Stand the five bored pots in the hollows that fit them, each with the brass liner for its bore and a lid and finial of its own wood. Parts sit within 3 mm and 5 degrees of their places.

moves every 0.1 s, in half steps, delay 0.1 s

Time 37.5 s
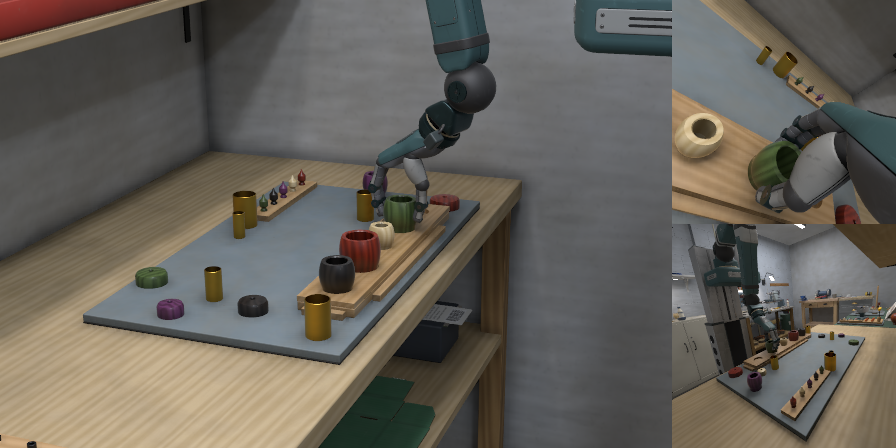C519 R523640669500600500421500562048t515514624i524577625m506578625e538500662

R500502500t500509499i499496499m500496499
R500506500t500503500i500499500m500499500
Rt500499500i500501500m500501500
Rt500497500i500503500m500503500
Rt500495500i500505500m500505500
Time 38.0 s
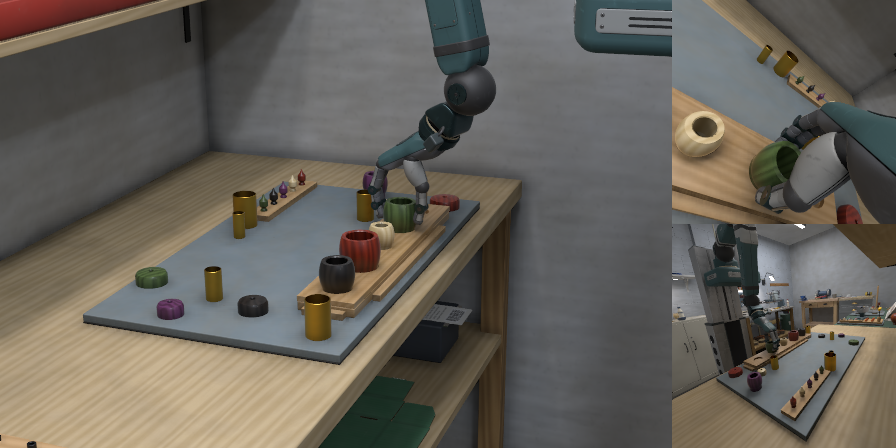C519 R523640669500600500421500562050t515513625i524578625m506579626e538501662

Rt500493500i500507500m500507500
Rt500496500m500505500
hold
R500498500
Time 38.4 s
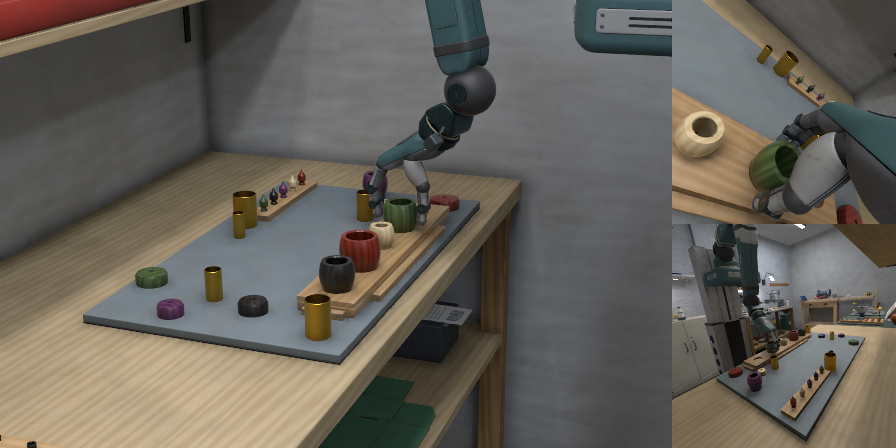C519 R523640669500600500421500562064t515507625i524586625m506586626e538501662

R500488500
R500476500
R500464500
R501458504t500501500
